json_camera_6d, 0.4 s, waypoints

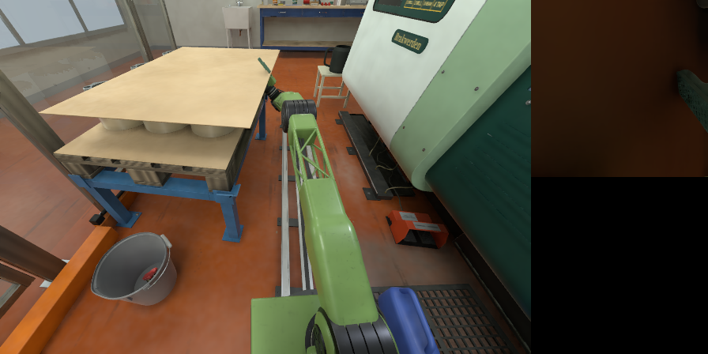R -72 -600 1053, -66 -60 -45, -74 41 54, 104. Base. Head -3 44. Camera 1089, 0 -72 -69
{"arm": {"position": [-0.072, -0.600, 1.053], "rotation": [0.138, -0.688, 0.712, -0.738, 0.408, 0.537], "gripper": 0.104}, "base": [0.000, 0.000, 0.000], "head": [-0.053, 0.767]}

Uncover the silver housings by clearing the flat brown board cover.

{"arm": {"position": [-0.081, -0.616, 1.028], "rotation": [0.115, -0.706, 0.699, -0.858, 0.284, 0.428], "gripper": 0.104}, "base": [0.000, 0.000, 0.003], "head": [-0.040, 0.770]}
